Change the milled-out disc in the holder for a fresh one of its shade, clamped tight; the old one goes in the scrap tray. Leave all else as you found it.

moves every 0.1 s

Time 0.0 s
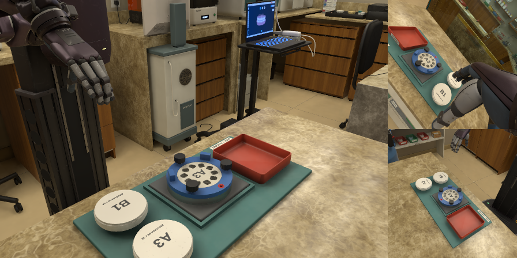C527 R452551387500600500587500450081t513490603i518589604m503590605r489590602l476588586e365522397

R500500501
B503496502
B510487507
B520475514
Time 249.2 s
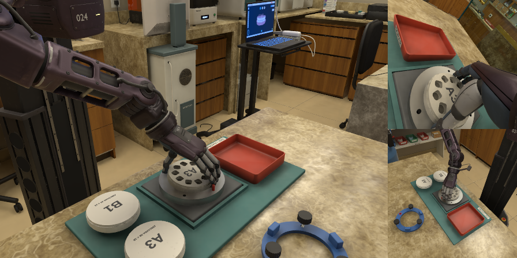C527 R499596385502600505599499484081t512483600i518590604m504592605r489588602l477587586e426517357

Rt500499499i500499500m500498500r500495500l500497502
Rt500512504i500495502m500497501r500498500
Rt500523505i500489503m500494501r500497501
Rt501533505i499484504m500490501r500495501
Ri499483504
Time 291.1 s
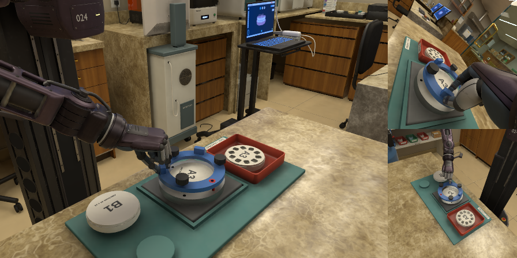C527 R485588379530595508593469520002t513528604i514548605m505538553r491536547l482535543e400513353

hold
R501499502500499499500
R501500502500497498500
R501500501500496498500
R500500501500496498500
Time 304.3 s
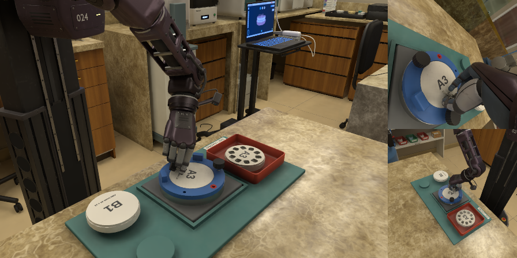C527 R494593388483598499507500400008t512524604i513554605m505537563r492534555l482533550e466500381

Rt500502500i500499500
Rt501510498i501491498m500500498r500500499l501500499
Rt502518494i503483494m500500497r500500497l501500498
hold
Rt501506498i501495498m500500497l501500498
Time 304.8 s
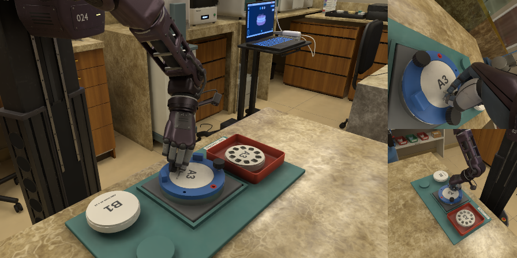C527 R494594387483598499507500400000t513533602i515545603m505537560r492534553l482533548e466501381

Rt500496502i499504502r500500498l501500498
Rm500500497r500500498l500500498
Rt500499501i499502501
Rt500501500i499500500r500501499l500501499
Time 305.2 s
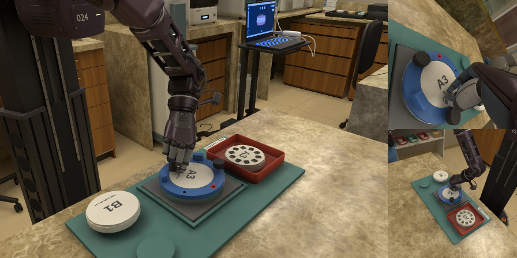C527 R494593388483598499507500400000t513530604i514548604m505537557r492533551l482533546e466500381

Rt500502500i500499500l500501500
hold
hold
Rt500502500i500498500
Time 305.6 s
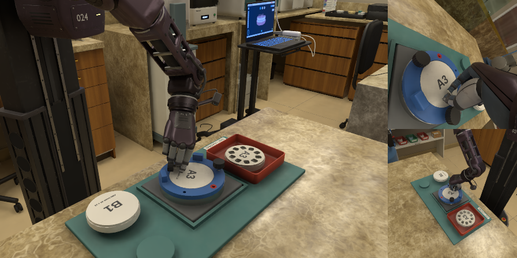C527 R494593388483598499507500400000t513532604i514547604m505537557r492534551l482534546e466500381

Rt500503499
Ri500497499
Rt500503499r500501499l500500499
Ri500497499m500500499
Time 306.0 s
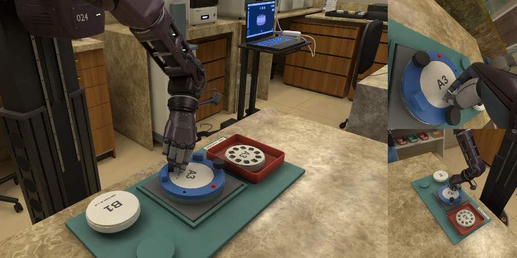C527 R494593387483598499507500400000t513533603i514546604m505537557r492534550l482534546e466500381

Rt500501500i500499500
hold
Rm500500501r500500501l500500501
hold
